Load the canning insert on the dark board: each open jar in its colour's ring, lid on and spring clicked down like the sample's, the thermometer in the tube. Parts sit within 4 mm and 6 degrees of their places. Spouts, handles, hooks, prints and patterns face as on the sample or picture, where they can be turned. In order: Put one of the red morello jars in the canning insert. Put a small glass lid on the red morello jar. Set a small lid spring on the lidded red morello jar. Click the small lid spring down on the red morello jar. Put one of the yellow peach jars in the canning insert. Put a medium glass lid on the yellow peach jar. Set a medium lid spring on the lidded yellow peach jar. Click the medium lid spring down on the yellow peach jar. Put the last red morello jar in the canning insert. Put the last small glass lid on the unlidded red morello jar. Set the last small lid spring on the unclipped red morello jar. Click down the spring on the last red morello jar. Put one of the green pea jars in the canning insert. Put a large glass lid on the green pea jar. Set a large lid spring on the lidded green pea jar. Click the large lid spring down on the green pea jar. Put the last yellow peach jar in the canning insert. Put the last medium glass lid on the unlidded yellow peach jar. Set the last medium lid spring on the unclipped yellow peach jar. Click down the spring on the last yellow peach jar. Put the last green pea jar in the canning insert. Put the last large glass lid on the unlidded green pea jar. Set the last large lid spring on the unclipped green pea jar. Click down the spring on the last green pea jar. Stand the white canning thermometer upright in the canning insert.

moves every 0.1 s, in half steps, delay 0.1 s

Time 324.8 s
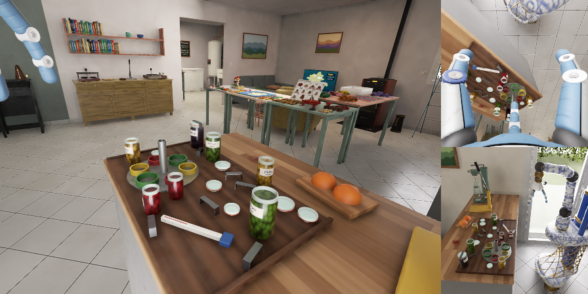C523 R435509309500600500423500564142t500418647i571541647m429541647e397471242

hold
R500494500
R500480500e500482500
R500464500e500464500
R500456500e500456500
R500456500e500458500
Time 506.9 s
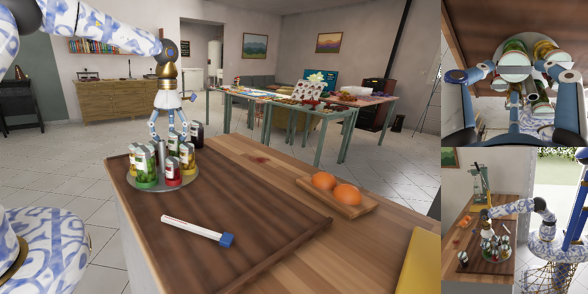C523 R458562421499600500512500401077t500453647i540523647m460523646e399483369

R498480498
R498464498t500503500i498498500m502499500
R500472498t500509500i493496500m507496500
R502486498t500512500i490494500m510494500
R504496502t500512500i490494500m510494500
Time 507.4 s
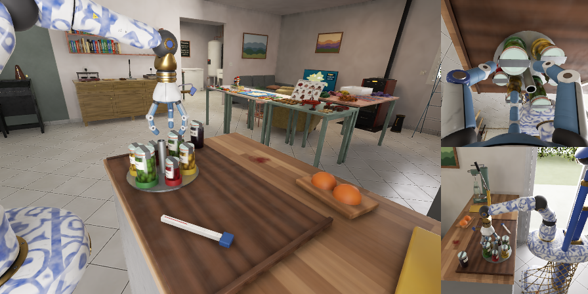C523 R458556420499600500512500401063t500461647i535520647m465520647e399481367

R506500506t500513500i489494500m510494500
R508502506t500513500i489494500m510494500
R510502506t500513500i489494500m510494500
R510502506t500512500i489494500m510494500
R510502506t500506500i490494500m510494500
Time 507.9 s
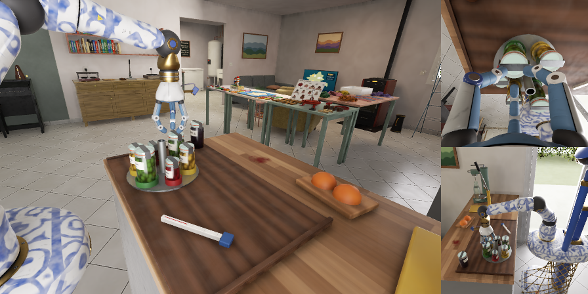C523 R461557422499600500512500401027t500481647i519511647m480511647e401483369

R508500506t500504500i495497500m505498500
R508500506i497498500m505498500
Rt500505498i496497498m504498498
Rt500501500i499499500m502499500
Rt500503500i497499500m502498500
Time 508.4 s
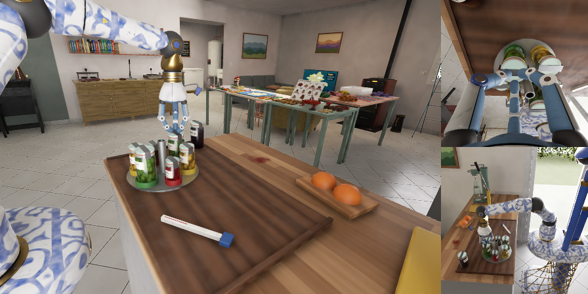C523 R462557423499600500512500401012t500487646i512507646m488507646e403484370

R500500500t500504501i496498501m503498501
Rt500505500m504497500
Rt500505500i495497500m505497500
Rt500506500i494497500m505497500
Ri495497499m505497500
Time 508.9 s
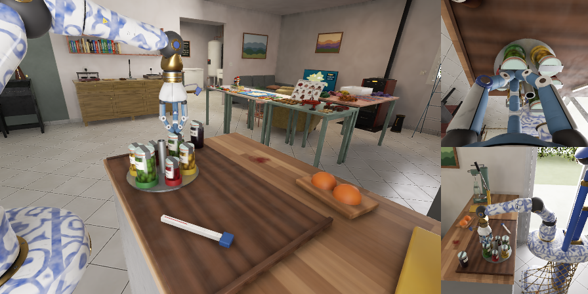C523 R462557423499600500512500401001t500493647i507505648m492504647e403484370

Rt500504498i495497497m504498498
R500508500t500505497i493495496m506496496
R500516498t500506497
R500522498i493495497m507496497
R500528500t500508496i490494495m510495495
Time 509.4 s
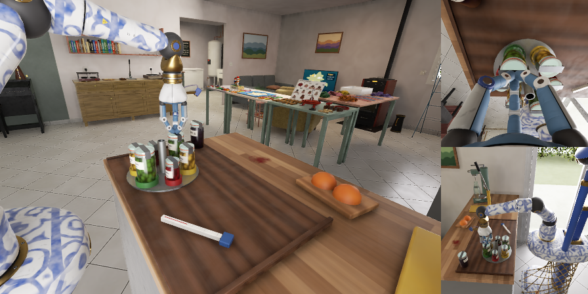C523 R462558423500600500512500401000t500493647i506504647m493504647e402484370

R500530500
hold
hold
R498514502t500507497i492495496m508495495
R498500502t500506498i493495497m507496496
R500494502t500495500i503501499m498501499
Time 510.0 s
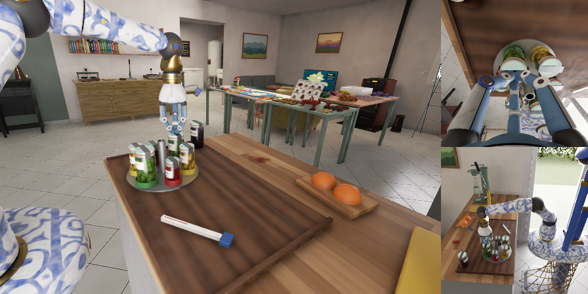C523 R462558423499600500512500401000t500494647i506504647m493504647e402484370

R500490498500500500500t500480501i521511501m480512501
R496492496t500463500i532518499m473516500
R492498494t500471499i530517499m471517499
R492500494t500480498
R492498494
